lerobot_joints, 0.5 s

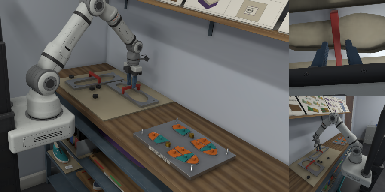R joints -8 34 101 0 45 7, 600 72 68, -1 0 -100, 0 -100 0, 34. Torso joints 508. Base. Camera -442 -1271 763, 59 69 -41, 78 -62 9
{"j1.pos": -7.6, "j2.pos": 34.5, "j3.pos": 100.5, "j4.pos": 0.1, "j5.pos": 45.3, "j6.pos": 7.3, "grip.pos": 31, "t1.pos": 507.7, "forward.pos": 0.0, "left.pos": 0.0, "turn_left.pos": 0.0}

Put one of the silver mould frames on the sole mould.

{"j1.pos": -7.5, "j2.pos": 35.9, "j3.pos": 101.0, "j4.pos": 0.1, "j5.pos": 43.3, "j6.pos": 7.2, "grip.pos": 31, "t1.pos": 507.7, "forward.pos": 0.0, "left.pos": 0.0, "turn_left.pos": 0.0}
